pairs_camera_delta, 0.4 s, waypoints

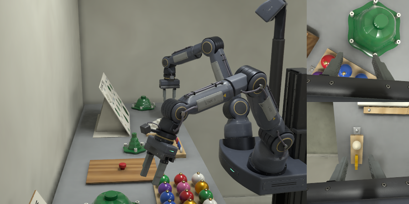R 92 -12 2202, 0 97 26, -98 5 -19, 42. L -11 236 1191, -35 94 3, -52 -22 83, 62. Base. Camera 1524, 0 -97 -26

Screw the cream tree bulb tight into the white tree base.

R: position x=+0 y=+0 z=-1 rotation rx=+0.0 ry=+0.6 rz=-0.2 | L: position x=+0 y=+1 z=-1 rotation rx=+0.1 ry=+0.0 rz=-0.1 | base forward=+55 left=+40 turn_left=-6.1
